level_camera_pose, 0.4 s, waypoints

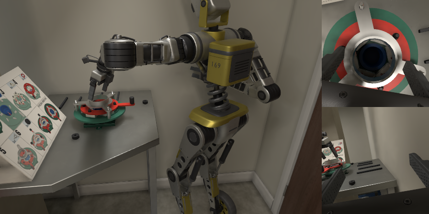R 185 376 1233, -97 -25 3, 5 -5 100, 110. L -287 374 916, -37 92 12, 32 0 95, 100. Base. Camera 514, 0 44 90, 100 1 0
R546594558403475503505495600110 L428593479463592512532500595100 B500500500

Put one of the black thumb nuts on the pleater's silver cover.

L422589486458590508520501598041
